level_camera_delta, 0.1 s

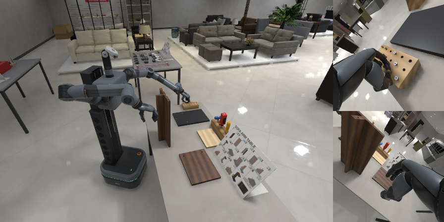R -123 642 872, 2 100 -1, 93 -2 36, 45, tips 17 16 124, 26 78 124, 6 78 124, -15 78 121. L 213 1028 1708, -1 100 0, -98 -1 19, 0, tips 17 -35 107, 25 -55 108, 6 -44 68, -13 -41 61. Base. Camera 1799, -1 56 83, 100 1 0

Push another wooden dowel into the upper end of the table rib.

R500500500t500500500i500500500r500500500 L500497500t500498499i500503499m500500500r500500500 B500500500
